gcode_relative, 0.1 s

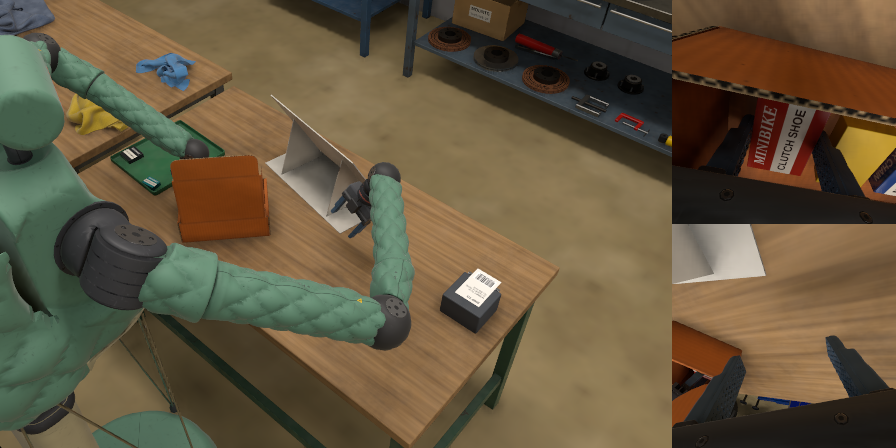R 776 -173 895, -29 42 -86, -19 -91 -38, 80. L 582 241 801, -14 -15 -98, 74 -67 0, 55. Base. Camera -254 -1037 2251, 53 46 -71, 66 -75 1

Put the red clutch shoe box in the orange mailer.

T2 G91 G1 X0.0 Y0.0 Z0.0 A0.0 B0.0 C0.0 S70.4
